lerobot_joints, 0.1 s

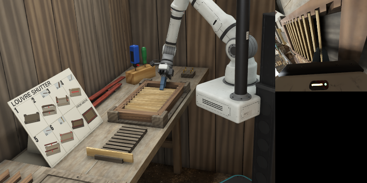R joints -9 45 117 49 50 -68, 435 189 46, -36 53 -77, 44 -64 -64, 7. Torso joints 529. Base. Camera -1087 1289 769, 79 -49 -36, -55 -83 -7
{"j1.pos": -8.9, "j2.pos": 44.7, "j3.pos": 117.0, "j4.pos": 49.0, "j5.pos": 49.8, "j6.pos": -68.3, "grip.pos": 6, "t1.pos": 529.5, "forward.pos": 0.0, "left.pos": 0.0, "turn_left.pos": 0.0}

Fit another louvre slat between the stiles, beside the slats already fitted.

{"j1.pos": -9.0, "j2.pos": 44.8, "j3.pos": 116.9, "j4.pos": 48.9, "j5.pos": 49.8, "j6.pos": -68.2, "grip.pos": 20, "t1.pos": 529.4, "forward.pos": 0.0, "left.pos": 0.0, "turn_left.pos": 0.0}
